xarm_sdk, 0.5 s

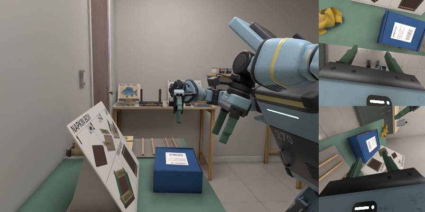R 493 -234 195, 13 86 -50, 7 49 87, 60. L 458 133 208, 35 -5 -94, -15 -99 -1, 80. Base. Camera 723 748 387, -14 -98 -15, -99 14 1
right.set_servo_cartesian([493.3, -234.3, 194.5, 119.8, 0.3, 171.3])
right.set_gripper_position(463)
left.set_servo_cartesian([457.9, 132.8, 208.1, -179.6, -20.5, -8.9])
left.set_gripper_position(614)
base.move(0.0, 0.0, 0.0)

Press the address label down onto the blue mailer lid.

finish()
